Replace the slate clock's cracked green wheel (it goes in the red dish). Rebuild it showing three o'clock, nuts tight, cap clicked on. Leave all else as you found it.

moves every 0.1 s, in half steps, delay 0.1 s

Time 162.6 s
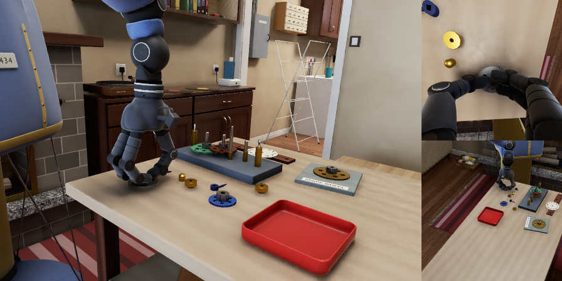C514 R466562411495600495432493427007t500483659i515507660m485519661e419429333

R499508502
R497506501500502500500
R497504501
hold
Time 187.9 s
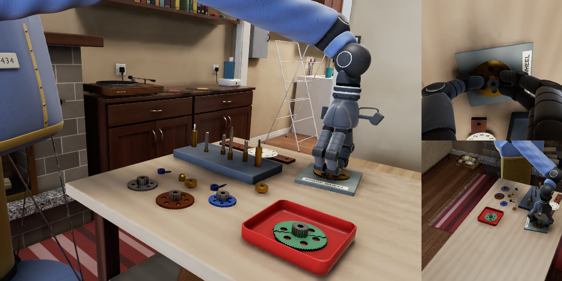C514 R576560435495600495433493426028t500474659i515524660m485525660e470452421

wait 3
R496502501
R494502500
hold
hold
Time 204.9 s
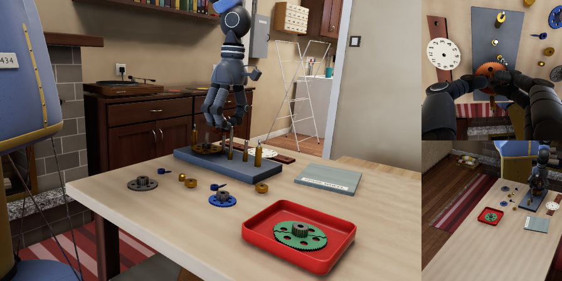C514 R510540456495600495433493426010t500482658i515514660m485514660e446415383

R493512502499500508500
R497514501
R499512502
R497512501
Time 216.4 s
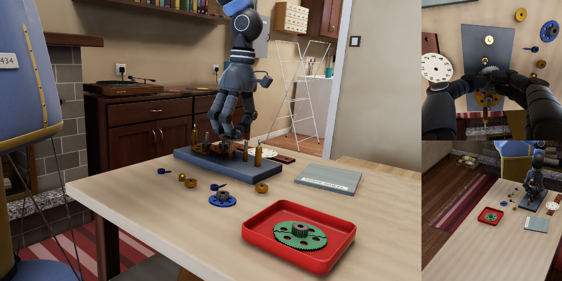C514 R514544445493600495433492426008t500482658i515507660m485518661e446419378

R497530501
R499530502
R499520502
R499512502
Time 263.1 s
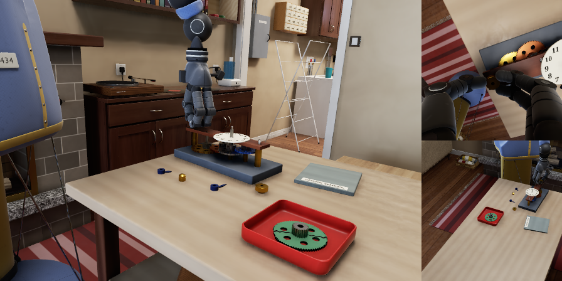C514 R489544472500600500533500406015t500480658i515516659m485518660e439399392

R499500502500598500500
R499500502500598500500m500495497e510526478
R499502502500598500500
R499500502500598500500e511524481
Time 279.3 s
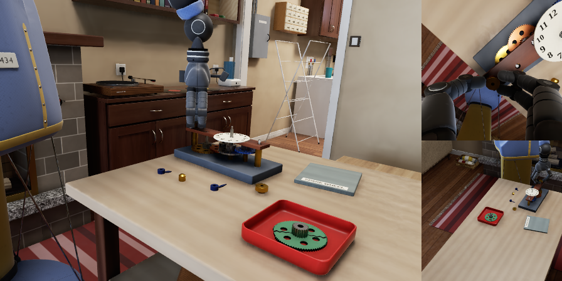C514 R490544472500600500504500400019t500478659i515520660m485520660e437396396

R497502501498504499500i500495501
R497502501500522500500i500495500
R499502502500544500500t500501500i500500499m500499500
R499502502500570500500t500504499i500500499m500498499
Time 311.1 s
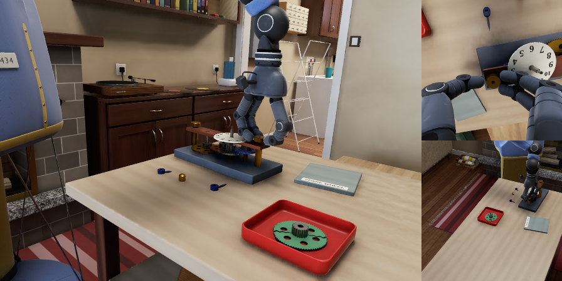C514 R530544434499600500437500578027t500475658i515525660m485524660e446421373

R499500504500400500500e494466530
R501500504500400500500
R501500504500400500500
R499500504500400500500e491466533
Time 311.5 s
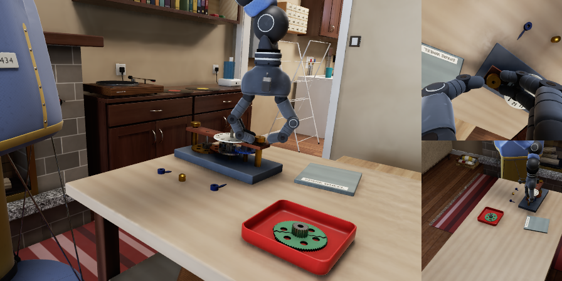C514 R531543434500600500401500511027t500475658i515525660m485524660e444413379

R497500503501400498500
R496498505499400497500
R497500503498400499500
R499500504500402500500e492470542
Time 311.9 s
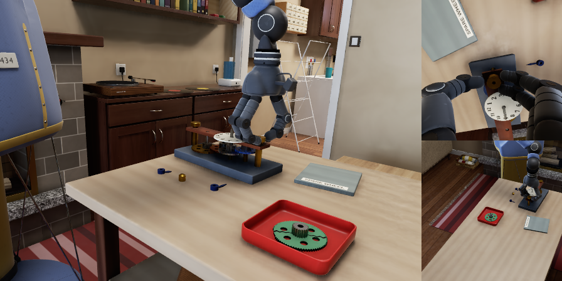C514 R530543435500600500421500438027t500475658i515525660m485524660e441406386

R497502503500406500500
R497500503500408500500e493480525
R497500503500408500500e497494508
R497500501501408498500e500500500
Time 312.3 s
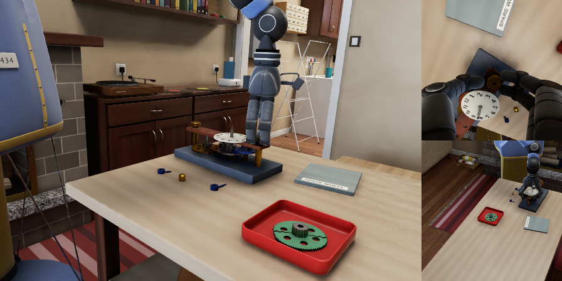C514 R530544435500600500474500403027t500475658i515525660m485524660e440400394

R497500501501410498500e501502498
R496498501498410499500e501502498
R495500502498410499500e503504499
R497502501500410500500e503502499
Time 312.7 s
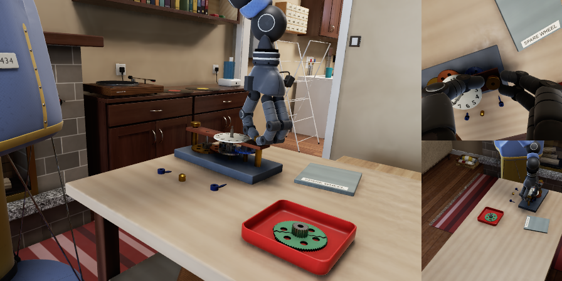C514 R530543435500600500551500414027t500475658i515525660m485524660e439400394

R497502501500434500500e502502501
R497500501500470500500
hold
hold
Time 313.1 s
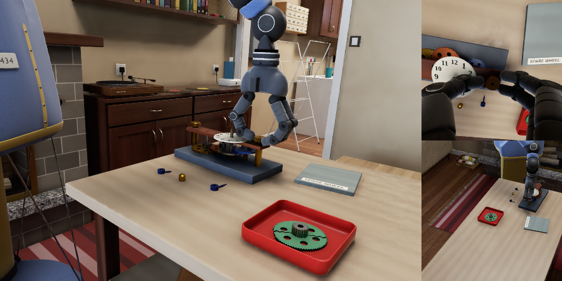C514 R529543435500600501580500441027t500475658i515525660m485524660e439400394

Rt500501500i500499500m500499500
Rt500505500i500495500m500495500
Rm500495500
Ri500495500m500495500
Rt500498500i500495500m500499500
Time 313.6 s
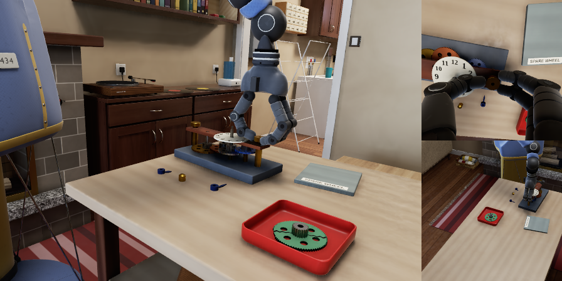C514 R529543435500600501580501440020t500478659i515520660m485521661e439399394

Ri500495500
Ri500495500m500500499
Rt500502499i500499499m500498498
Rt500505498i500499498m500496498
Rt500504499
Ri500498499
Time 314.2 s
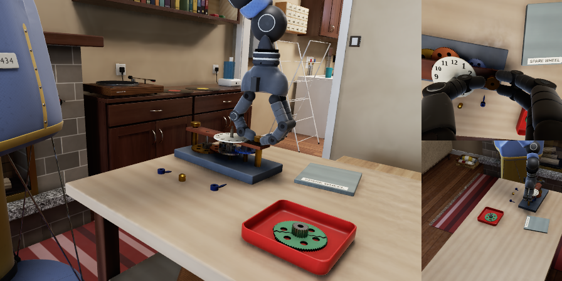C514 R530543435500600501580501440018t500478658i515516660m485520660e439400394

R499500502498514499500t500503499m500496499e508514484
R499500502498536499500t500504498i500497499m500495498
R499500502500562500500
R499500502500586500500
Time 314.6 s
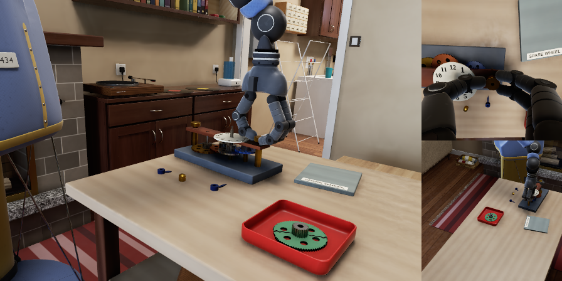C514 R530543435500600500567500426017t500478658i515516659m485520660e440402391

R499500502500598500500t500505498i500497499m500494498
R499500504500600500500t500506497i500496498m500493497
R499500504500600500500
R499500504500602500500t500506497i500494498m500492497
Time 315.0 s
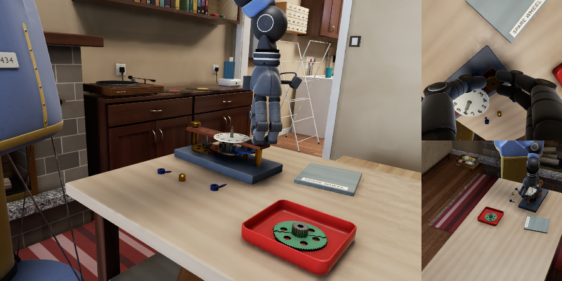C514 R530544435500600500499500400016t500479658i515516659m485520660e442409383

R499500504500602500500e511534476
R499500504500602500500
R499500504500600500500
R499500504500600500500
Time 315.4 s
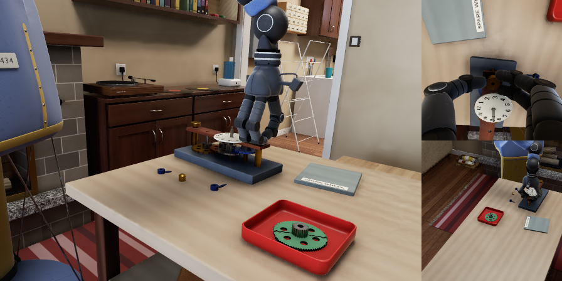C514 R530544434500600500428500431016t500479658i515515660m485519660e444417376

R499500504500600500500e510532484
R501500504500600500500
R501500504498598499500
R501500504500596500500t500507497m500491496e510528489
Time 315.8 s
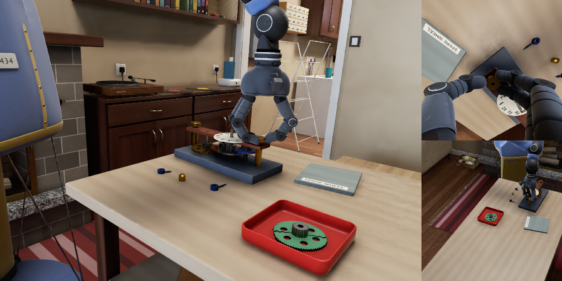C514 R530544434500600500400500501016t500479658i515515660m485519660e446425371

R501500504500596500500
R501500504500596500500
R501500504500596500500e509528493
R501500504500596500500
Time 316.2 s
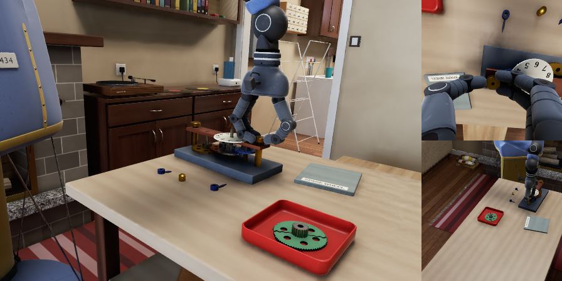C514 R530544434500600500427500568016t500479658i515515660m485519660e447432367

R502500505500596500500
R502500505500596500500e508522496
R501500504500598500500
R503500503500596500500
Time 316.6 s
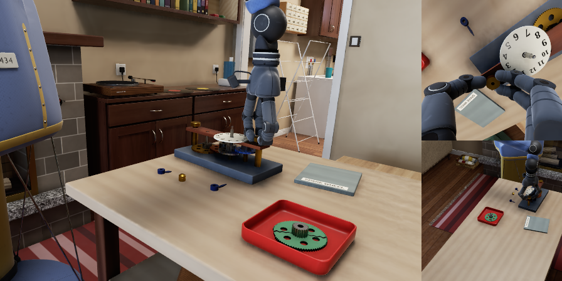C514 R529544434500600500493500600016t500479658i515515660m485519660e448437364

R503500503500594500500e509524499
R501500503500594500500
R501500503500590500500e506516500
R501500503500586500500e502500505
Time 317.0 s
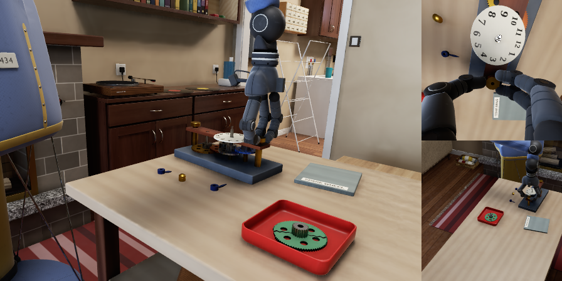C514 R529544434500600500561500579016t500479658i515515660m485518660e450443362

R501500503500586500500
R501500503502586501500e501494504
R502500501502584501500e497480508
R500500500500586500500
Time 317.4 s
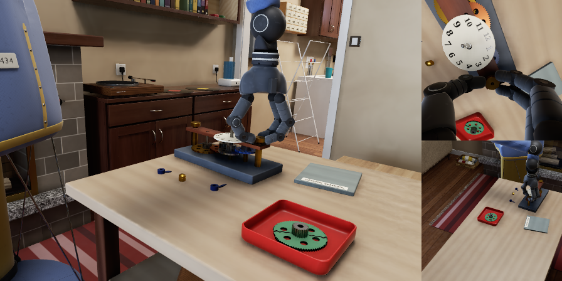C514 R529544435500600500594500533015t500478658i515515660m485518660e450443362

R500500500500590500500e505516498
R500500500500572500500
R500500500500534500500
hold
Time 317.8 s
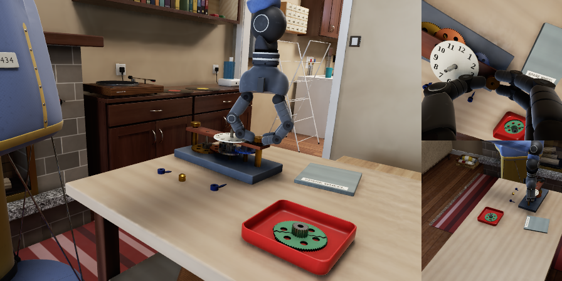C514 R529544435500600500595500469016t500478658i515515660m485518660e450445362

hold
Rt500506497i500497499m500494497e497488503
R498500499500496500500t500502499i500499500m500498499e495478507
R498500499500484500500t500499500i500501500m500501500e495472509
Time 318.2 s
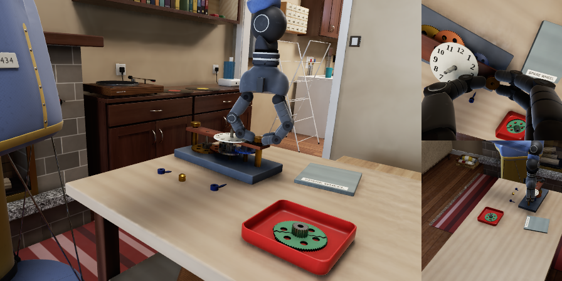C514 R529544435500600500595500468016t500478658i515515660m485518660e450444362

R498500499500470500500t500498500i500502500m500502500
R498500499501442498500t500497500i500503500m500503500
R500502500501416498500t500496500i500504500m500505500
R500500500500406500500t500497500i500507500m500504500
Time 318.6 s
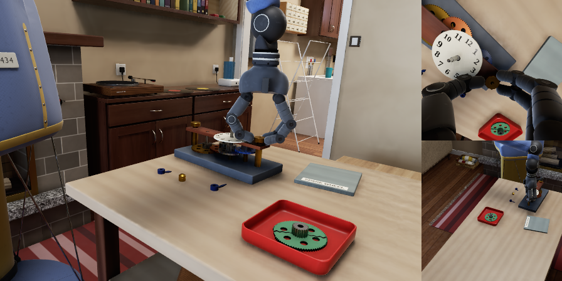C514 R529544434500600500600500492020t500476659i515518660m485520660e449440363

R499500502498404499500t500499500
R499500502498404499500t500501500e495474513
R497500501500404500500i500501500
R499498502500404500500e495472515
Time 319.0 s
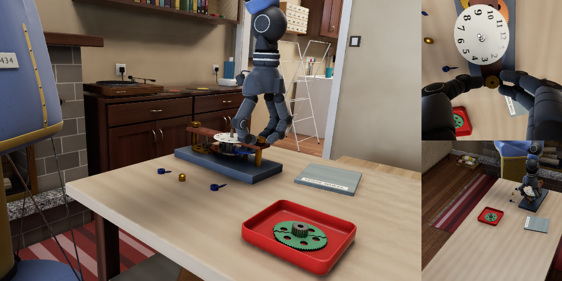C514 R530544434500600500573500568028t500474659i515524660m485524660e448435365

R502500501498404499500
R501500503498406499500
R499502502500406500500e496470518
R501500503500404500500
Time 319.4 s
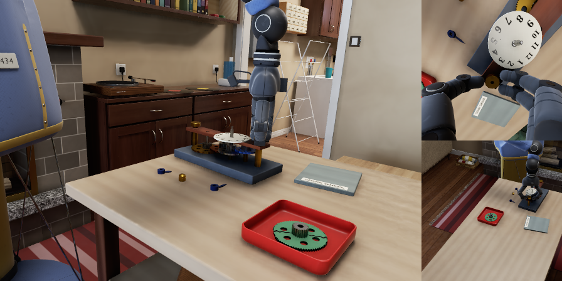C514 R530544434500600500508500600027t500475659i515524660m485524660e447430368

R499498502500404500500
R499500502500404500500e495470521
R499500502498402499500
R501500504499400497500
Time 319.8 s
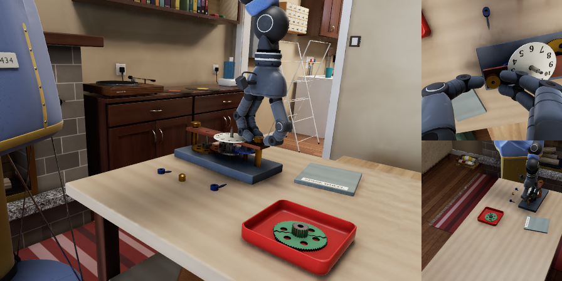C514 R530544434499600500446499584027t500475659i515524660m485524660e446423372

R500500506500400500500e493468527
R499500504500400500500
R499498504500400500500e491464531
R499500504500400500500
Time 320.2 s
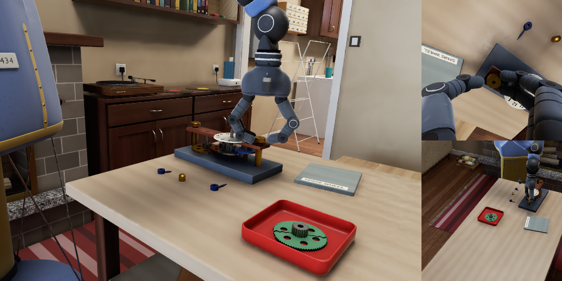C514 R530544434500600500401500512027t500475659i515524660m485524660e444415378

R499500504501400498500
R497500503499400497500e491468533
R497498503498400499500
R496500505500400500500e490468539
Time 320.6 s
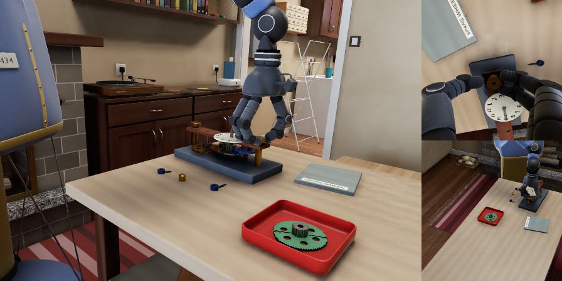C514 R530544435500600500421500439027t500475659i515524660m485524660e442408385

R498502506500400500500
R497500503500402500500
R497498501501406498500e493484519
R497500501501410498500e499496504
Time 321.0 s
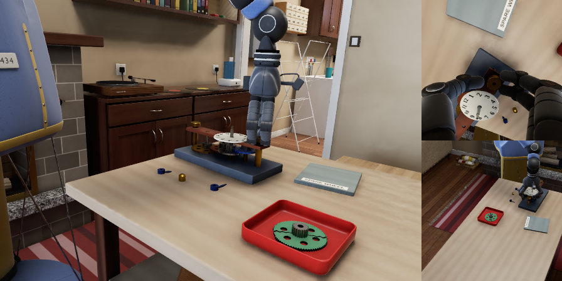C514 R530544435500600500485500401027t500475659i515524660m485524660e440401394

R496500501500410500500e501502498
R496500501498408499500e503504499
R497500503498410499500e503502499
R497500503500412500500e503502499
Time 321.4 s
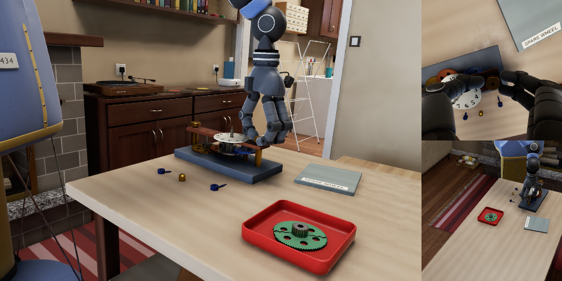C514 R530544435500600500553500415027t500475659i515524660m485524660e439400394

R497502501500440500500
R498502499500478500500
hold
hold
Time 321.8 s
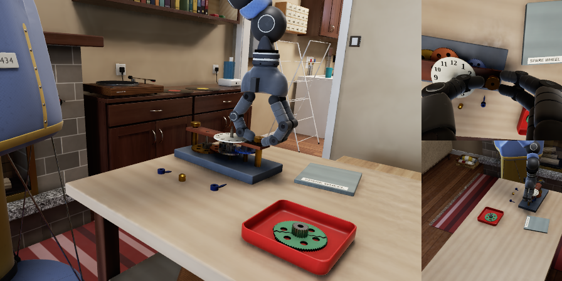C514 R530544435500600500579500439027t500475659i515524660m485524660e439399394

Rt500505500i500495500m500495500
hold
Ri500495500m500495500
Rt500498500i500495500m500499500
Ri500495500
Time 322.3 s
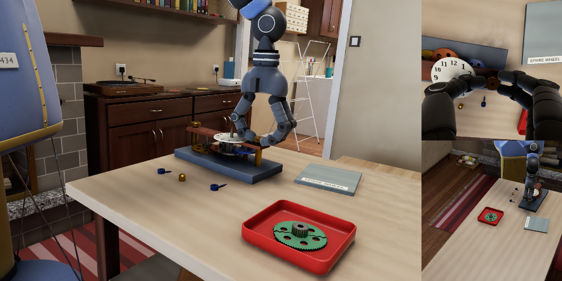C514 R530544435500600501579500439020t500478659i515520660m485521661e439399394

Ri500495500m500500499
Rt500501500i500499500m500499499
Rt500504499i500498499m500497499
Rt500506498i500497498m500495498
Rt500504498
R499500504500508500500t500504498i500496498e505512487
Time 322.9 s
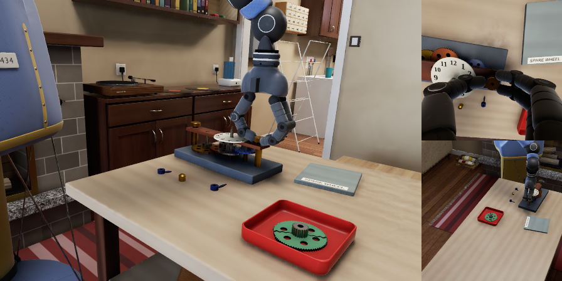C514 R530544435500600501579500439017t500478659i515516660m485520660e439399394

R499498504500528500500e510524472
R499498502500554500500t500504498i500496498m500495498
R499500502500580500500t500505497m500494497
R499500504500596500500i500496497m500494497
